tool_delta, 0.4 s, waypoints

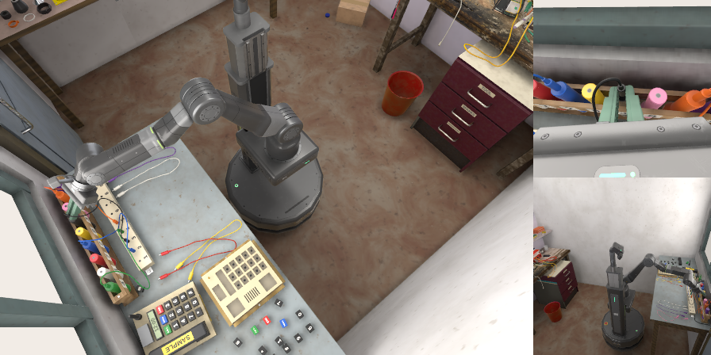R -645 1007 332, -50 67 -54, -73 1 69, 10. Base. Camera 1155, -2 91 41, 100 2 0

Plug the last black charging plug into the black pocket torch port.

R501500500500496500490 B500500500
